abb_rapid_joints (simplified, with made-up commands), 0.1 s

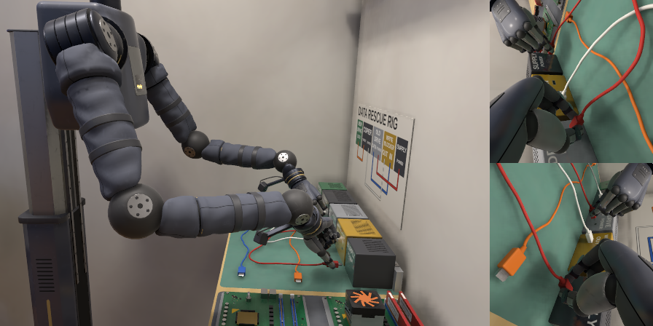R joints 19 24 -28 80 58 -46 -87, 590 -157 43, 57 -5 -82, 10 99 0, 1, tips 16 35 124, 17 58 126, 7 45 62, -10 43 56, -22 42 51. L joints 28 13 -32 69 59 -50 -98, 613 56 44, 58 -6 -82, 10 100 0, 1, tips 16 -36 124, 16 -59 125, 7 -45 62, -10 -43 55, -22 -42 50. Torso joints 819. Base. Camera 341 -974 466, 5 97 -22, 100 -4 2
T_ROB_R: MoveAbsJ [19.4,24.0,-27.8,80.5,57.7,-45.9,-87.4], v10, fine, tool0;
T_ROB_R: g_MoveTo 1.1;
T_ROB_R: Set_thumb [16.2,35.4,123.9];
T_ROB_R: Set_index [16.6,58.0,125.8];
T_ROB_R: Set_middle [6.9,45.1,62.2];
T_ROB_R: Set_ring [-9.9,43.1,55.9];
T_ROB_R: Set_little [-21.5,41.6,50.9];
T_ROB_L: MoveAbsJ [27.8,12.7,-31.8,69.0,58.6,-49.5,-97.6], v10, fine, tool0;
T_ROB_L: g_MoveTo 1.1;
T_ROB_L: Set_thumb [15.8,-35.6,123.7];
T_ROB_L: Set_index [15.8,-58.7,124.8];
T_ROB_L: Set_middle [6.7,-44.7,62.4];
T_ROB_L: Set_ring [-10.2,-43.0,55.4];
T_ROB_L: Set_little [-22.1,-41.6,50.4];
Set_torso [819.2];
Set_base [0.0,0.0,0.0];

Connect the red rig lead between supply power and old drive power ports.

T_ROB_R: MoveAbsJ [19.9,23.8,-27.9,79.8,57.9,-45.9,-87.8], v30, fine, tool0;
T_ROB_R: g_MoveTo 0.0;
T_ROB_R: Set_thumb [17.9,49.2,119.0];
T_ROB_R: Set_index [18.7,42.8,119.9];
T_ROB_R: Set_middle [6.9,45.2,62.2];
T_ROB_R: Set_ring [-10.0,43.4,55.7];
T_ROB_R: Set_little [-20.9,41.4,51.0];
T_ROB_L: MoveAbsJ [28.2,12.5,-31.8,68.4,58.8,-49.5,-97.9], v30, fine, tool0;
T_ROB_L: g_MoveTo 0.0;
T_ROB_L: Set_thumb [17.0,-46.8,120.3];
T_ROB_L: Set_index [17.5,-46.9,120.8];
T_ROB_L: Set_middle [6.6,-44.8,62.5];
T_ROB_L: Set_ring [-10.3,-43.2,55.2];
T_ROB_L: Set_little [-21.8,-41.6,50.3];
